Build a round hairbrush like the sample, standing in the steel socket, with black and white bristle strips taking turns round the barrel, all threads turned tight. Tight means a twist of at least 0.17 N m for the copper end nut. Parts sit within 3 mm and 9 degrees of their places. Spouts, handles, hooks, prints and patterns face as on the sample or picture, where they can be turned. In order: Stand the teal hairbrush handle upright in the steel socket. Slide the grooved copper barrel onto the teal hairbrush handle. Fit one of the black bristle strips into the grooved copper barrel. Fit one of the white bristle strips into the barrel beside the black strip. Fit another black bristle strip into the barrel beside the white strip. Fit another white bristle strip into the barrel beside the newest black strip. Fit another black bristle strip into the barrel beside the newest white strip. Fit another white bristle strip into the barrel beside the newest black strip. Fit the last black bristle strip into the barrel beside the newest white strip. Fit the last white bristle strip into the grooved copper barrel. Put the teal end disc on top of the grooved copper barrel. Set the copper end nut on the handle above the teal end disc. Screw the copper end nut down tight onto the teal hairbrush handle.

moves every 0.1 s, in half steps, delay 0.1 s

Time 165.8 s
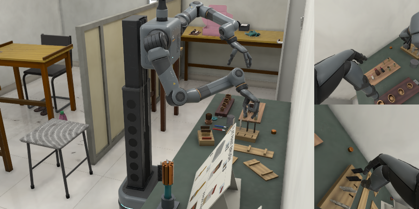C522 R622685662480591462589500454007t516530624i525562625m506544575r487540567e527657663 L625642752492599486411499546096t517513622i529394623m506393625r482393621e571573849

hold
hold
R498508499
R499518498
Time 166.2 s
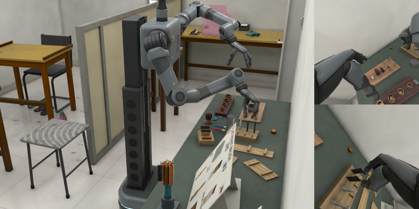C522 R622685662481591463589500454007t516530624i525562625m506544575r487540567e526657663 L625642752492599486411499546096t517513622i529394623m506393625r482393621e571574849

R499526498
R500530500
R500526500
R500518500
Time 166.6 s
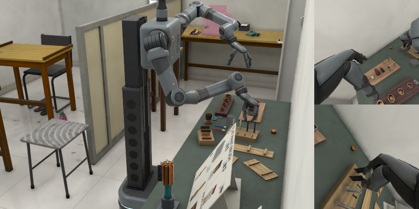C522 R622691662480591463589500454007t516530624i525562625m506544575r487540567e525658664 L625642752492599486411499546096t517513622i529394623m506393625r482393621e571574849

R500510500
hold
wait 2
Rt505503501i500495499
hold
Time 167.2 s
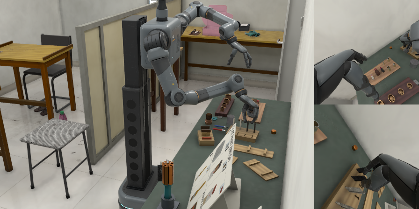C522 R622693662481591463589500454006t517530624i525562624m506544575r487540567e525658664 L625642752492599486411499546096t517513622i529394623m506393625r482393621e571574849

Rt505503500i500495498
Rt503506499i500495498
Rt502507499i500495498
Ri499495498
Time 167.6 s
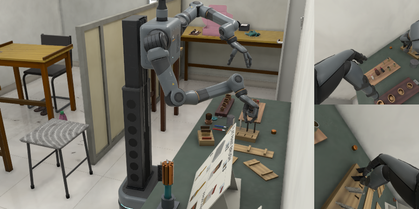C522 R622693662481591463589500454000t522536624i524555622m506544575r487540567e525658664 L625642752492599486411499546096t517513622i529394623m506393625r482393621e571574849

Ri500495498
Rt501505499
Rt502507498
Rt502508498
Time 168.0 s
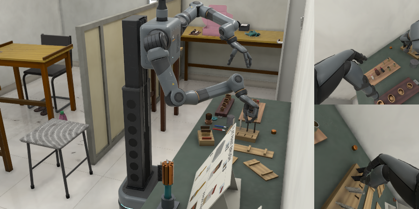C522 R622693662481591463589500454000t523538624i524553622m506544575r487540567e525658664 L625642752492599486411499546096t517513622i529394623m506393625r482393621e571574849

Rt502509497
hold
R500498500
R500488500
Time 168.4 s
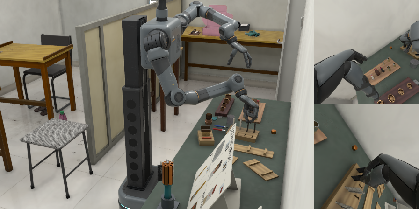C522 R622692662481591463589500454000t523540623i524555622m506544575r487540567e525658664 L625642752492599486411499546096t517513622i529394623m506393625r482393621e571574849

R500476500
R498460499
R498448499
R500432500
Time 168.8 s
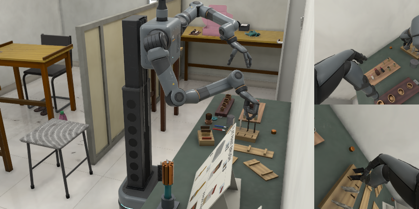C522 R622684662481591463589500454000t524540623i524555622m506544575r487540567e526657663 L625642752492599486411499546096t517513622i529394623m506393625r482393621e571574849

R499424502
R500438500
R500460500
R500482500
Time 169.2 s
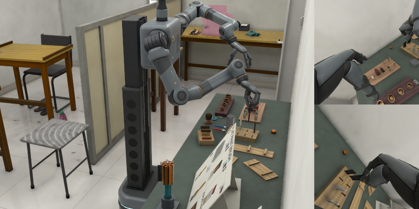C522 R622671662481591463589500454000t524540623i524555622m506544575r487540567e530656663 L625642752492599486411499546096t517513622i529394623m506393625r482393621e571574849

hold
hold
hold
R493496489500502500500e495498488
R482492476500504500500
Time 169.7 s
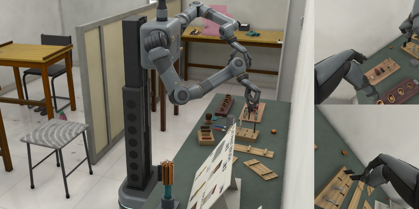C522 R622670662481591463589500454000t524540623i524555622m506544575r487540567e530656662 L625642752492599486411499546096t517513622i529394623m506393625r482393621e571573849

R466488452500508500500
R455482434500512500500
R447478421500514500500
R440478417500514500500
